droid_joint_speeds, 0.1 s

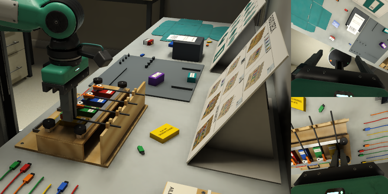R joints 61 104 -70 101 -85 81 15, 375 -675 88, 0 1 -100, -29 -96 -1, 6. L joints 117 30 -95 95 -66 97 -115, 563 111 319, 0 0 -100, 0 -100 0, 110. Torso joints 554. Base. Camera 526 -1298 431, 2 90 -43, 100 0 3

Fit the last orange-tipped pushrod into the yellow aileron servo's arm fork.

[0.00, 0.00, 0.00, 0.00, 0.00, 0.00, 0.00, 0.85, 0.00, 0.00, 0.00, 0.00, 0.00, 0.00, 0.00, 0.00, 0.000, 0.000, 0.000, 0.00]
